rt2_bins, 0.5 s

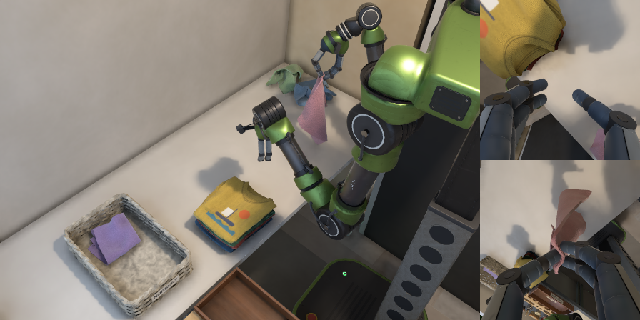R 448 -192 1157, 10 22 -97, -75 -63 -22, 0, tips 0 -7 142, 12 8 144, -12 8 144. L 463 116 1012, 0 -1 -100, 72 -69 1, 34, tips 0 26 145, 12 -25 147, -12 -25 146. Base. Camera -140 978 2050, 44 -54 -72, -77 -64 1

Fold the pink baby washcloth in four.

0 121 152 98 110 131 164 255 128 128 128 128 128 128 128 128 128 128 128 128 128 128 128 186 128 128 128 128 128 128 128 128 128 128 128 128
